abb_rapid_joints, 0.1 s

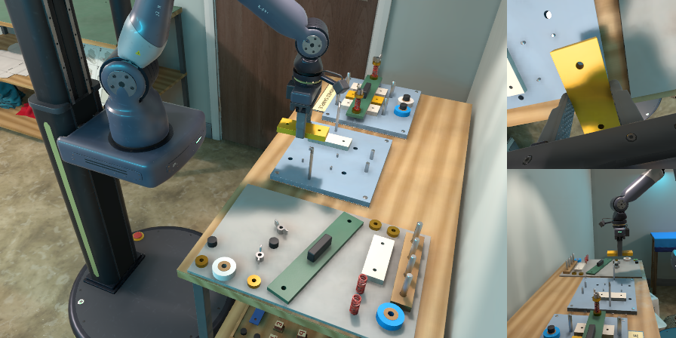R joints -18 31 96 0 53 15, 451 127 947, 0 -1 -100, 6 -100 1, 45. Torso joints 516. Base. Camera 697 -754 1531, -31 72 -62, 92 40 1
MoveAbsJ [-18.0,31.1,96.1,-0.3,53.0,14.9], vmax, fine, tool0;
g_MoveTo 44.8;
Set_torso [515.6];
Set_base [0.0,0.0,0.0];

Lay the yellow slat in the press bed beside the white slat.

MoveAbsJ [-23.9,35.7,90.7,-0.3,53.4,22.3], vmax, fine, tool0;
g_MoveTo 35.0;
Set_base [0.0,0.1,0.0];
